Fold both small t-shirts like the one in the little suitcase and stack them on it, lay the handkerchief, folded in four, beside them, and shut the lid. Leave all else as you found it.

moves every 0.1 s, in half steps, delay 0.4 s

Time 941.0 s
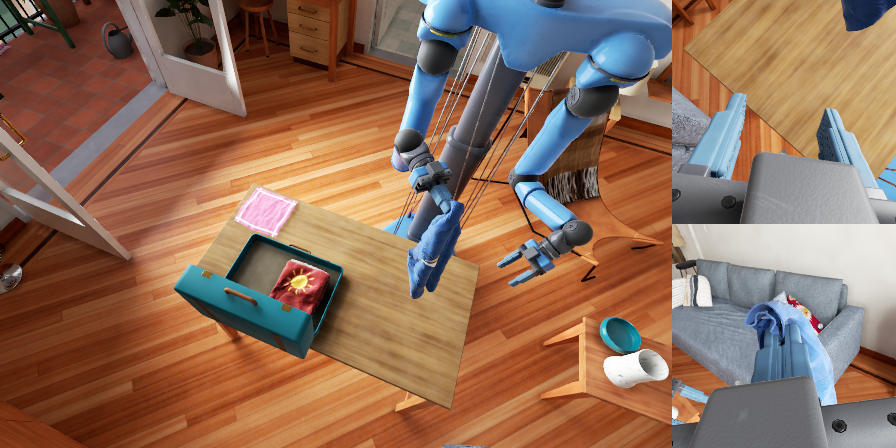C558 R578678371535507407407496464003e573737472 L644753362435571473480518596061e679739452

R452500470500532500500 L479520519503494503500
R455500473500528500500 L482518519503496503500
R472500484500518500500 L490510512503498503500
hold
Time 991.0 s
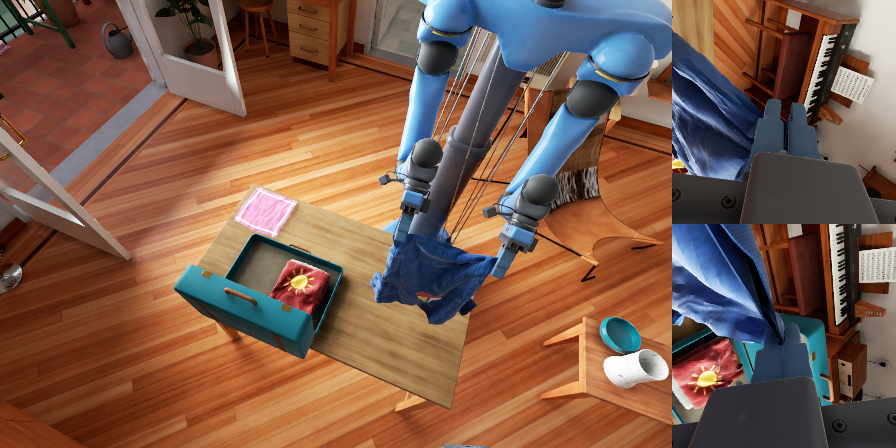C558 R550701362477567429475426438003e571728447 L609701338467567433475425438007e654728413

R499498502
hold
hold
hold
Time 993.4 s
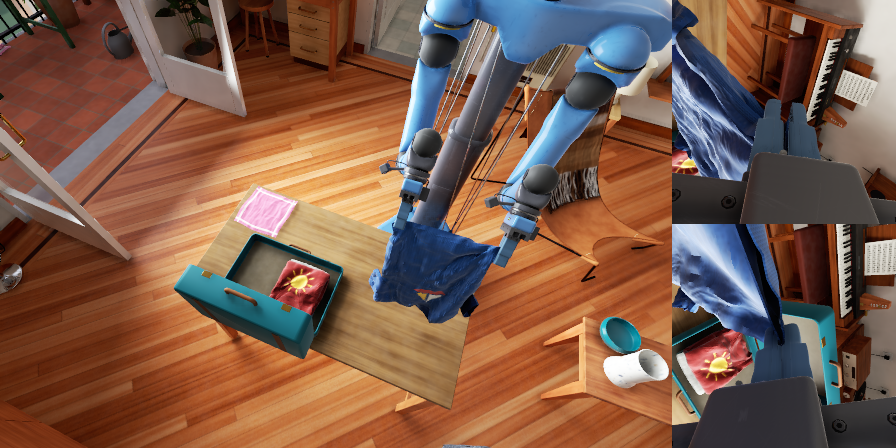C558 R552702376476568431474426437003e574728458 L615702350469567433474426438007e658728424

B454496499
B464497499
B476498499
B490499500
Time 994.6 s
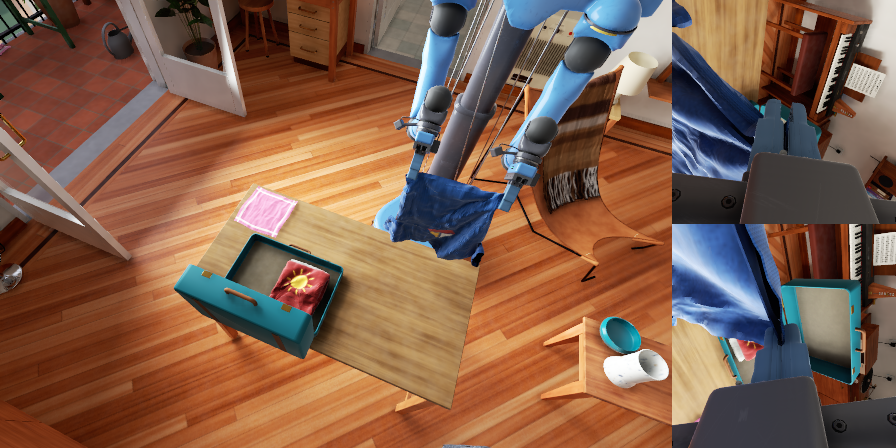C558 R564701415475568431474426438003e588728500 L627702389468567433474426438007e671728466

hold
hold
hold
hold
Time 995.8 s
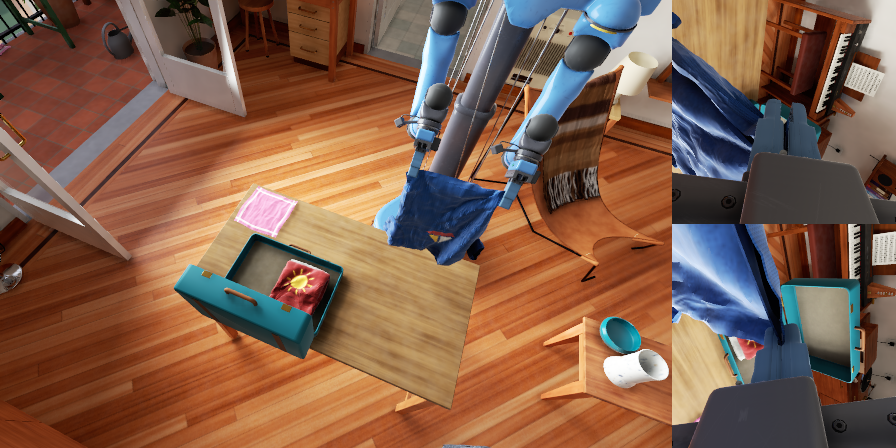C558 R565701417475567430474426438003e588728500 L627701391468567433474426438007e671728466

hold
hold
hold
hold
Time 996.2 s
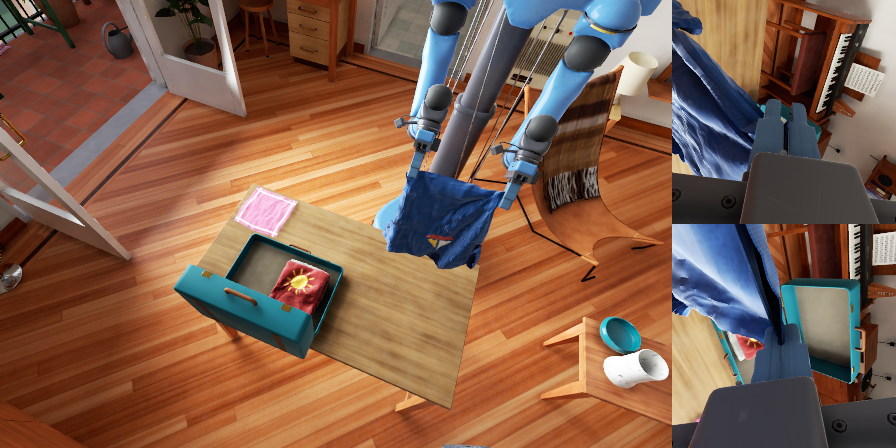C558 R565701417475567430474426438003e588728500 L627701391468567433474426438007e671728466

hold
hold
hold
hold
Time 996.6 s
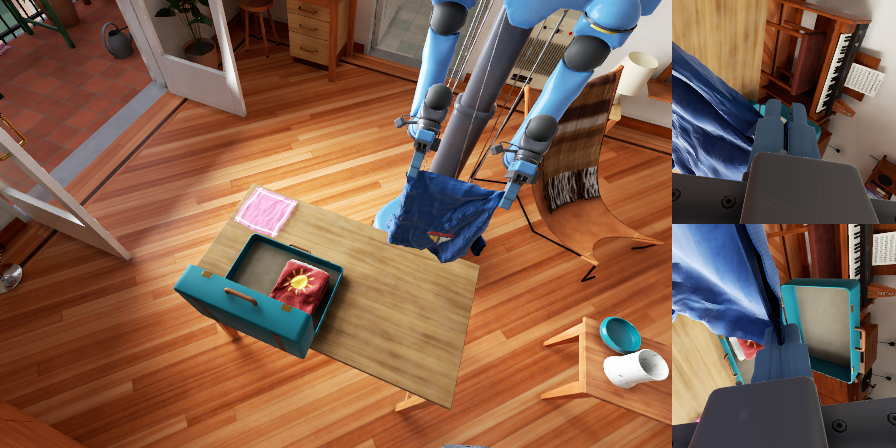C558 R565701417475567430474426438003e588728500 L627701391468567433474426438007e671728466

hold
hold
hold
hold
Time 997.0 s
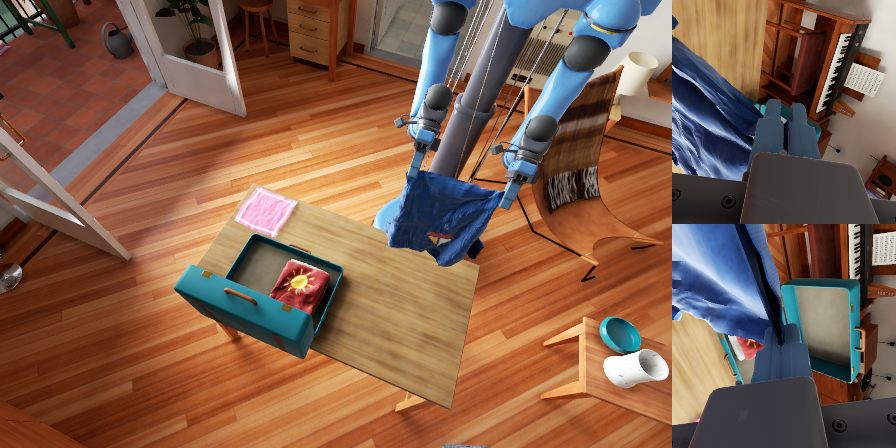C558 R565701417475567430474426438003e588728500 L627701391468567433474426438007e671728466

hold
hold
hold
hold
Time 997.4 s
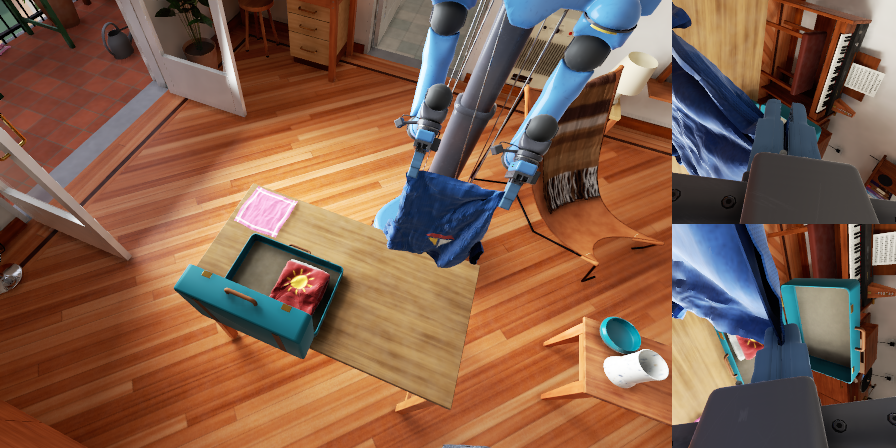C558 R565701417475567430474426438003e588728500 L627701391468567433474426438007e671728466

hold
hold
hold
hold
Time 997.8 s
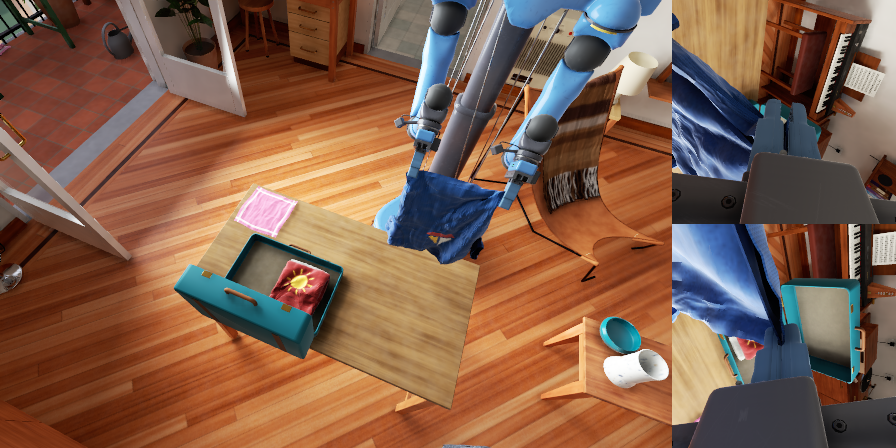C558 R565701417475567430474426438003e588728500 L627701391468567433474426438007e671728466

hold
hold
hold
hold
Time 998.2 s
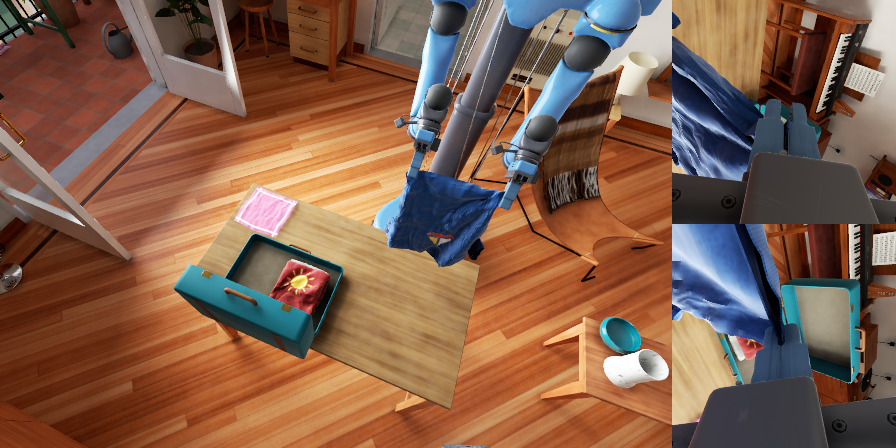C558 R565701417475567430474426438003e588728500 L627701391468567433474426438007e671728466

hold
hold
hold
hold
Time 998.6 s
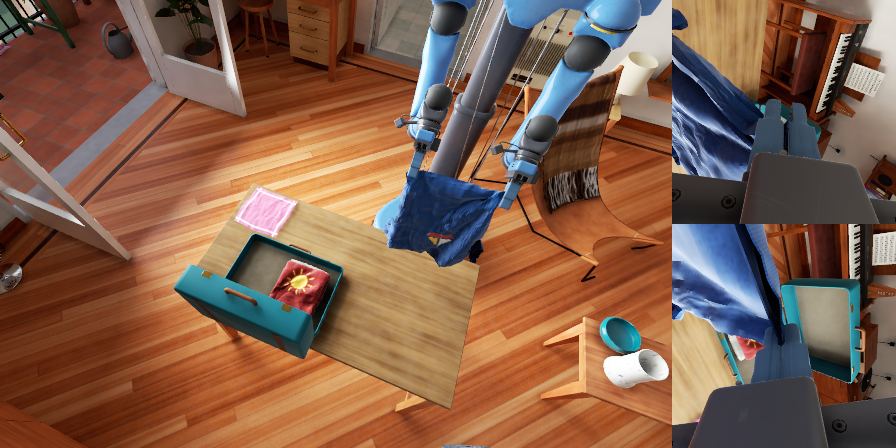C558 R565701417475567430474426438003e588728500 L627701391468567433474426438007e671728466

hold
R507516514503500500500 L507516514503500500500
R514532527504500498500 L514532527504500498500
R516538534504500498500 L517538535504500498500
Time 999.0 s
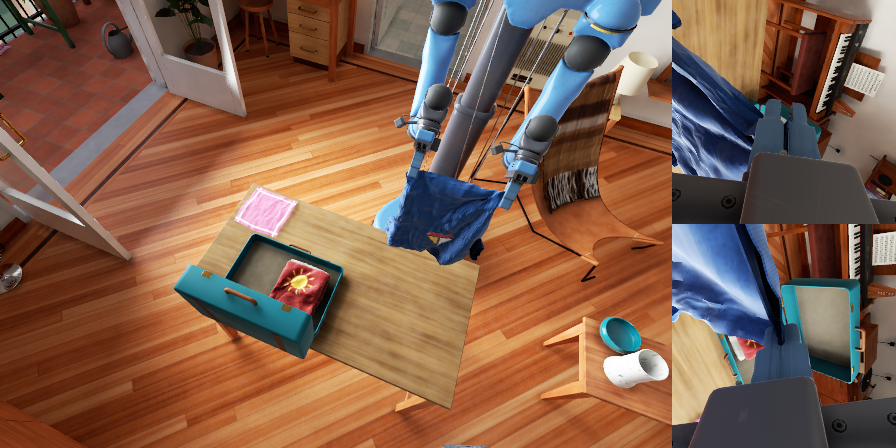C558 R565701417475567430474426438003e588728500 L627701391468567433474426438007e671728466

R516536534504500498500 L517536535504500498500
R516536534504500498500 L516536534507498498500
R515538531507500498500 L515538531507498498500
R514538530 L515540531505500497500
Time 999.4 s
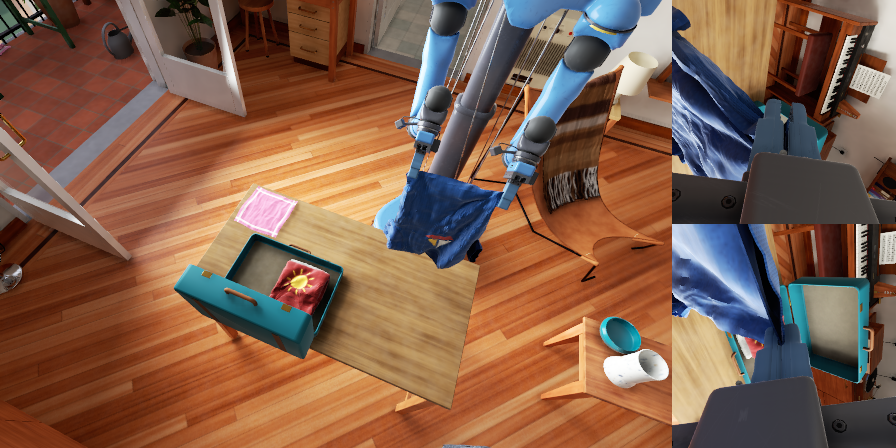C558 R566706420476569432473428436003e589730504 L629706394469568434473427437007e673730469

R514538530504498498500 L515540531505500497500
R514540527505498497500 L514538527506500500500
R512540520505500497500 L510538522506500500500
R507540511 L507540511
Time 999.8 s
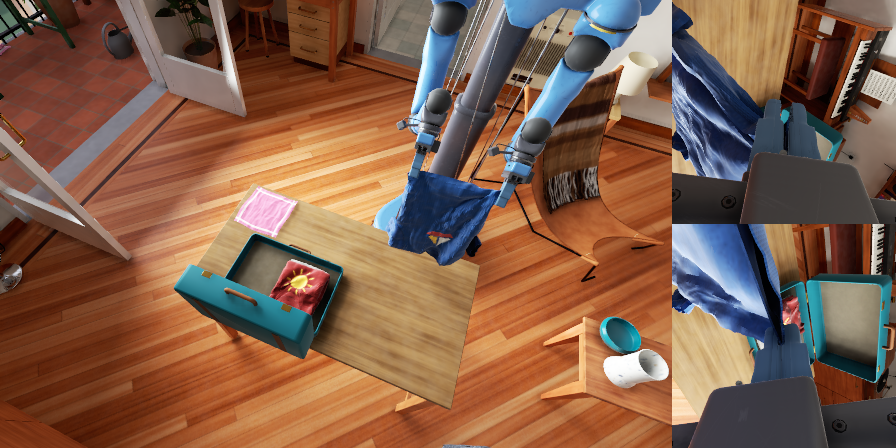C558 R570714428476572435472430434003e591734514 L633714402470572437473430434007e678734477

R500542500 L500542497
R495540488 L495542488
R491538479 L491538479
R489534473 L489532473
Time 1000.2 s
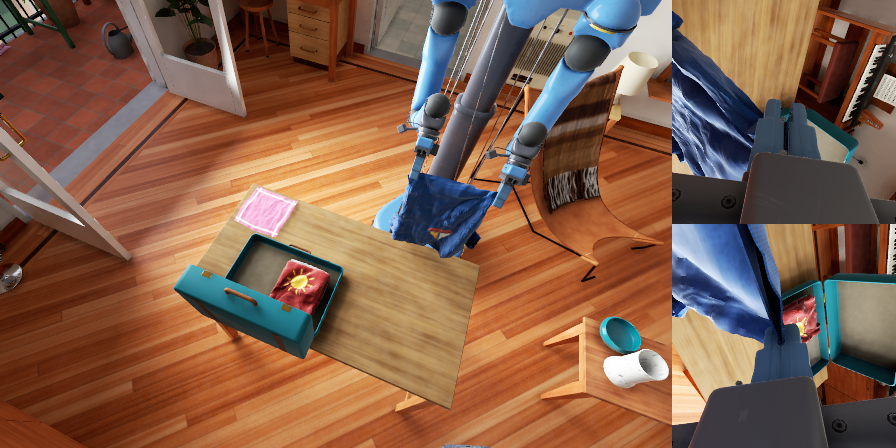C558 R572723433478574437471433431003e593737523 L635723407471574440472433431007e684737486

R486530467 L486528467
R484524463 L485524461
R484522460 L485522459
R484520457 L484520460
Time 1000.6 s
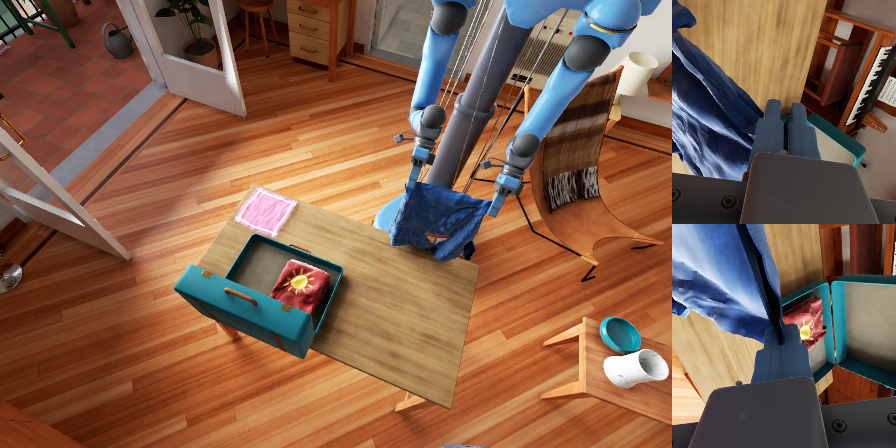C558 R571732430478575437471433431003e594738528 L634732404471575440472433431007e687738490

R484520460 L484522460
R484520460 L484520460
R484522460 L484520460
R484522460 L484522460
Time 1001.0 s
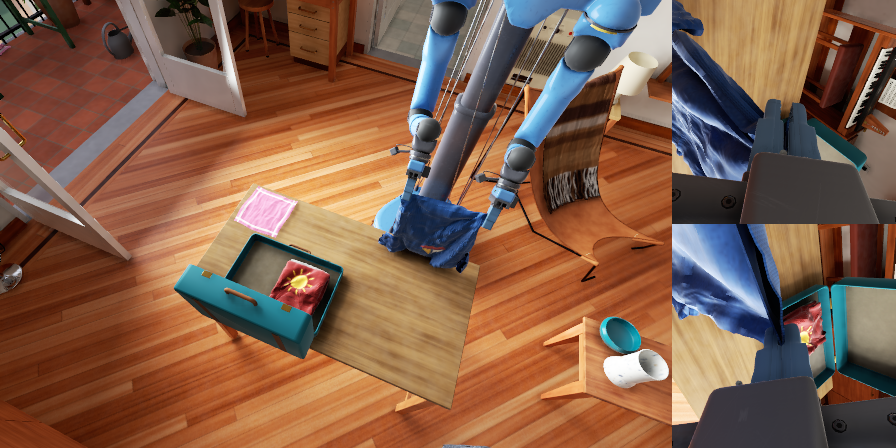C558 R568738421478575437471433431003e593737525 L630738395471575440472433431007e685737486

R484522460 L484524460
R484524460 L484524460
R485528461499500502500 L485526461497500500500
R485528461 L485528461
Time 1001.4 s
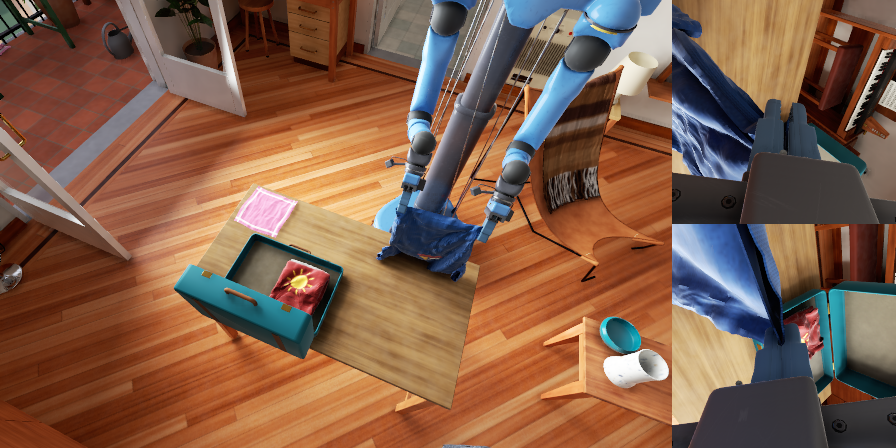C558 R564743412478575437471433431003e591736519 L627743386471575440472433431007e683736481

R484528463499500502500 L484530463
R484530463497500500500 L484528463499500502500
R484530463497500500500 L485530461
R484530463 L485530461497500500500
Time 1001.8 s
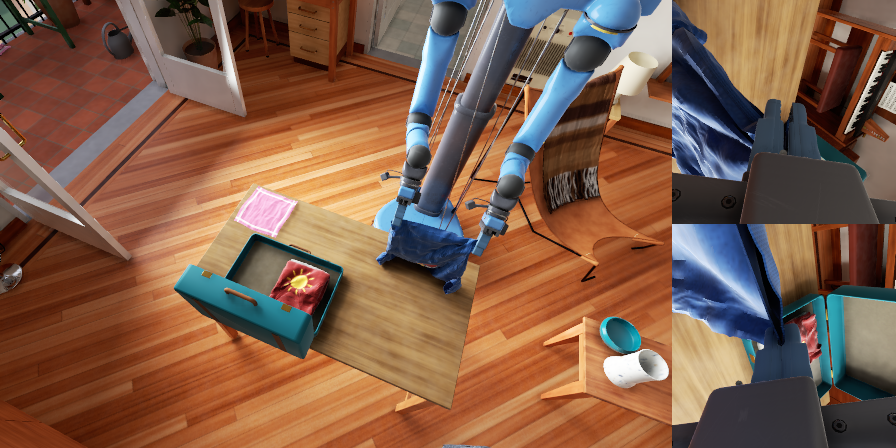C558 R560749403478574437472433431003e590734514 L623749377471574439472433432007e680734476

R485530461499500502500 L484530463497500500500
R485530461 L484528463
R486526464497500500500 L486526464499500502500
R491516479 L491516479
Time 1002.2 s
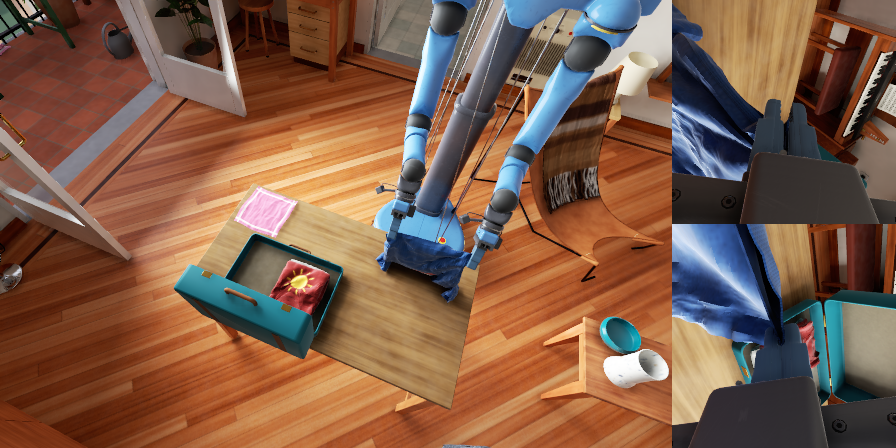C558 R556756394478573436472432432003e588732508 L619756368471573439472432432007e677732471

hold
hold
hold
hold
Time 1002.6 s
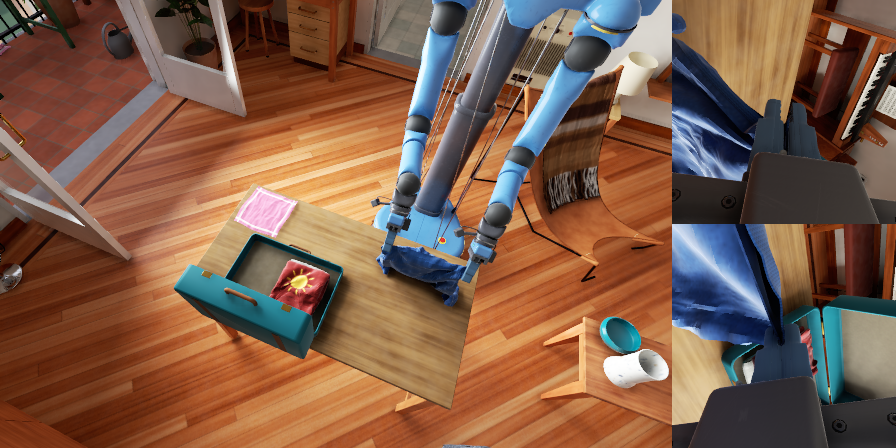C558 R553762386477573435472431433003e586729502 L616762360470572438473431433007e674729465

L500500500
L501502498
R501500498 L501502498
hold
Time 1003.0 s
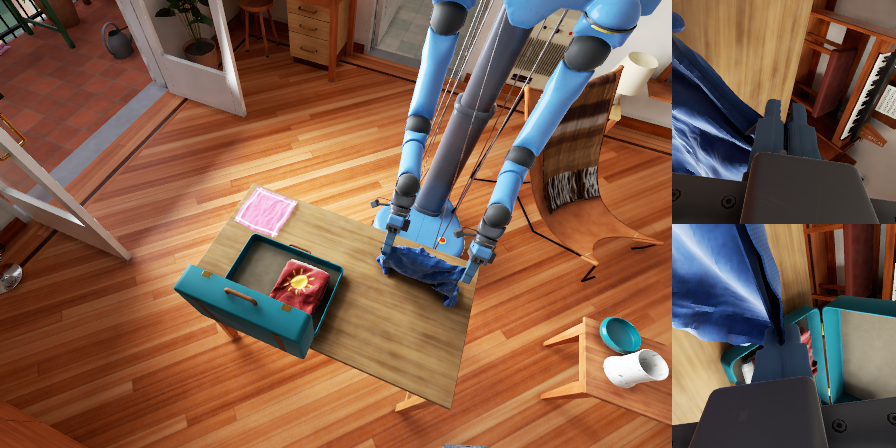C558 R553762386477572435472431433003e586729501 L616762360470572438473431433007e674729465

hold
hold
hold
L500500500
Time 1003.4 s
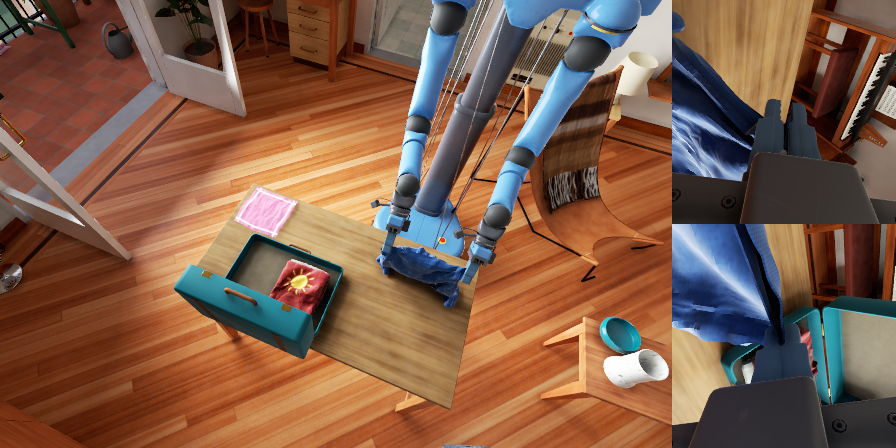C558 R553763386477572435472431433003e586729501 L616763360470572438473431433007e674729465

hold
hold
hold
hold
hold
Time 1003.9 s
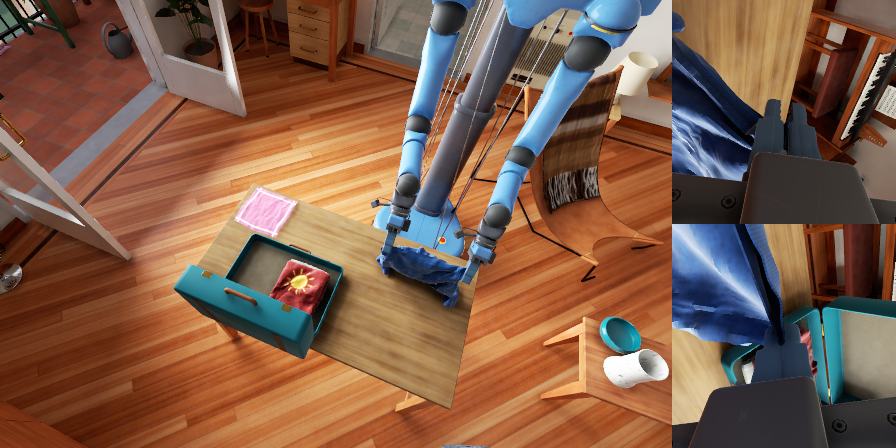C558 R553762386477572435472431433003e586729501 L616763360470572438473431433007e674729465

hold
R500500503 L500500503
R502500504 L502500504 B501500500
R502500507 L502498507 B503500500
R504498508 L504498508 B504500500
R505500510 L504500508 B505500500
R505502512 L504500511 B507500500
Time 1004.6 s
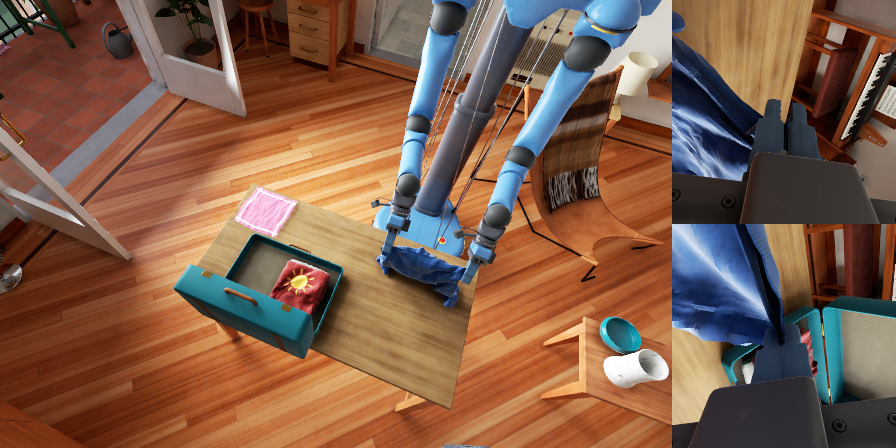C558 R553763386477572435472431433003e586729502 L616763360470572438473431433007e674729465

R504500514 L507500514 B508500500
R506500515 L507502516 B508500500
R509500518 L507500516 B509500500
R509498521 L507498519 B510500500
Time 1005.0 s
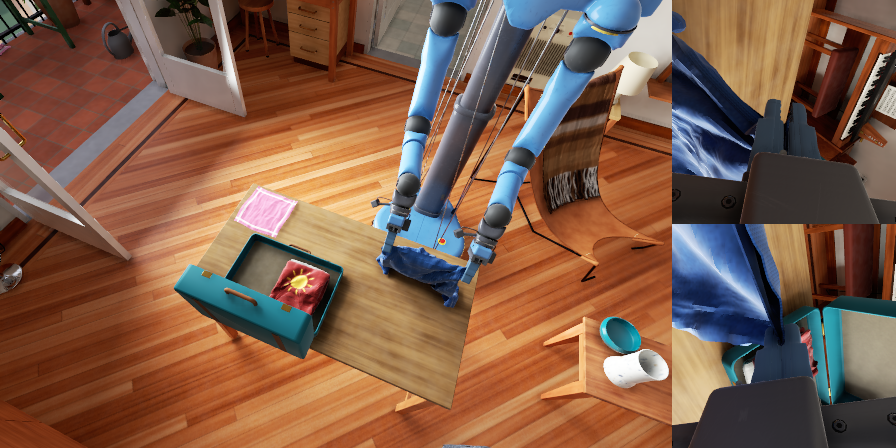C558 R554763386477572435472431433003e586730502 L616762360470572438473431433007e674730465

R509498521 L509500523 B511500500
R508500522 L509500523 B512500500
R509500523 L509500523 B513500500
R511502525 L511500525 B514499500
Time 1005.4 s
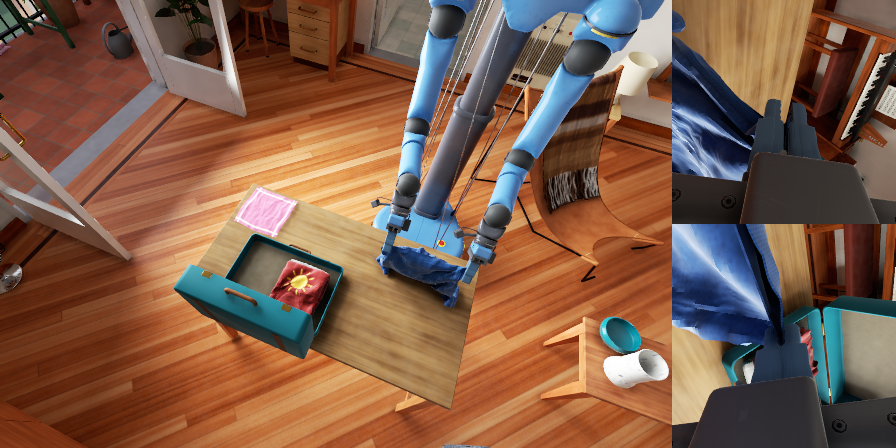C558 R554762386477572435472431433003e585731502 L616762360470572438473431433007e674731465

R511500525 L511500525 B514499500
R511500527 L511500527 B514500500
R511498530 L512500529 B515500500
R514498530 L514498530 B516500500
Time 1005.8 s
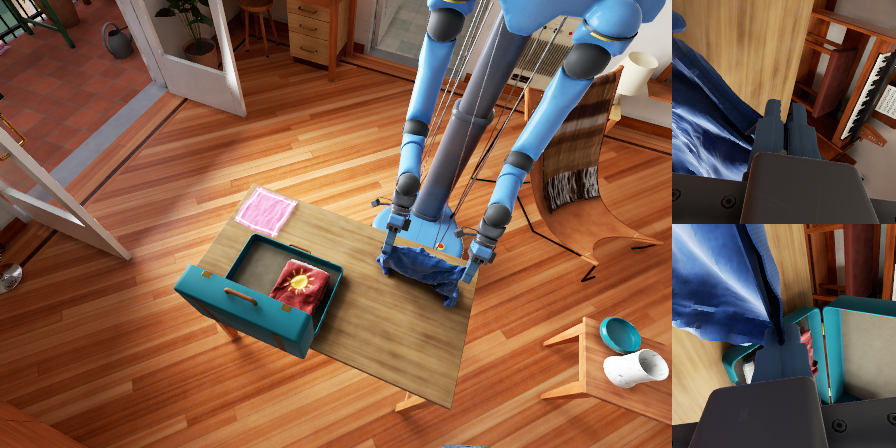C558 R554763387477572435472431433003e585733502 L616763361470572438473431433007e675734464

R514500530 L514500530 B516500501
R512502529 L512500529 B516500501
R512500529 L512500529 B516500500
R513498532 L513500532 B517500500
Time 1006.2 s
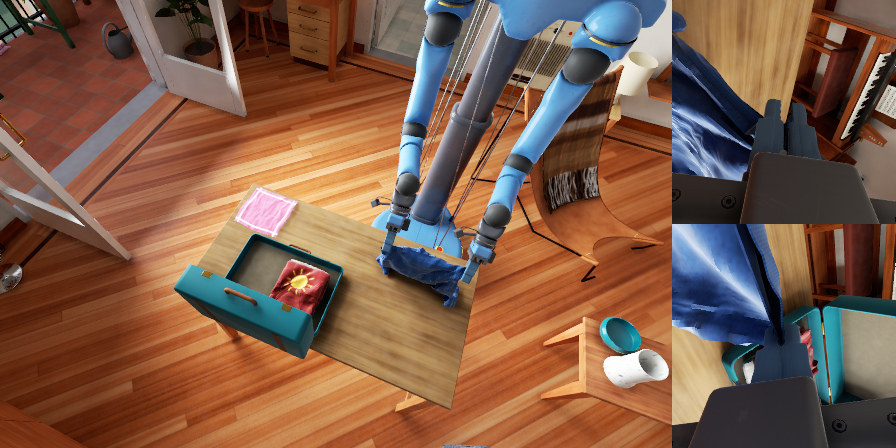C558 R553762387477572435472431433003e584735502 L616763361470572437473431433007e675736464

R511500533 L513500532 B517500500
R513500532 L513500532 B517500500
R514500530 L513500532 B516500500
R514500530 L511500530 B516500500
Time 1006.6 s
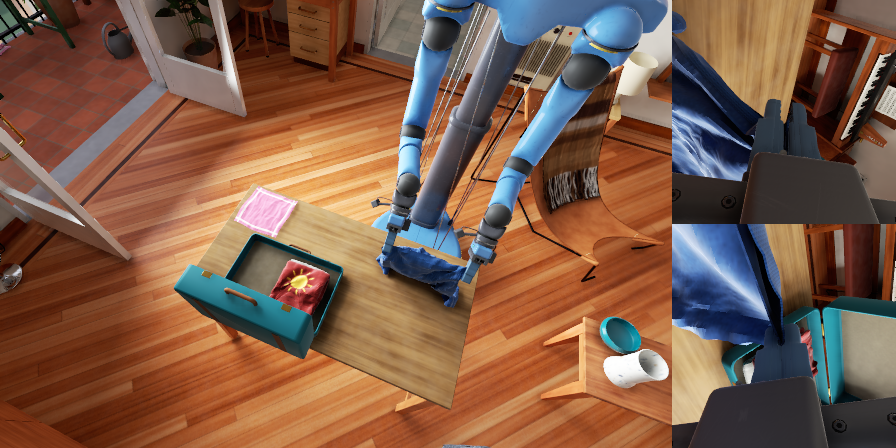C558 R554762386477572435472431433003e583737501 L616763360470572437473431433007e676737463

R511500530 L512500529 B516499500
R511500530 L512498529 B516499500
R512500529 L512498529 B515500500
R511498527 L511500527 B514500500
